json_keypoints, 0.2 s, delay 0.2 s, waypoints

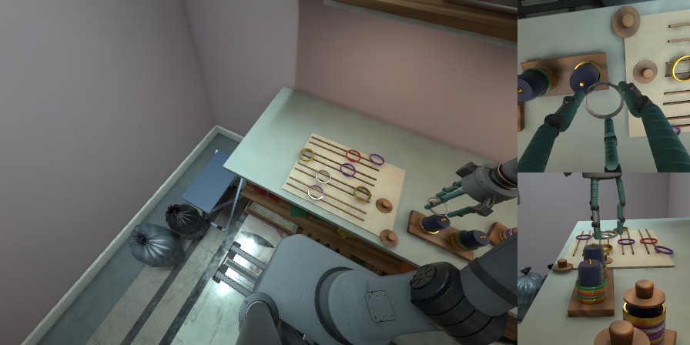R 509 -237 141, 0 1 -100, -58 81 0, 67. Base. Camera -3 201 789, 43 24 -87, 49 -87 0
{"arm": {"points": [508.4, -237.9, 260.9, 533.9, -272.6, 140.7, 483.3, -201.8, 141.0]}, "base": [0.0, 0.0, 0.000]}

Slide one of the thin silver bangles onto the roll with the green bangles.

{"arm": {"points": [490.3, -332.3, 261.1, 514.4, -365.8, 141.0, 466.1, -298.5, 141.1]}, "base": [-0.1, 0.7, 0.000]}
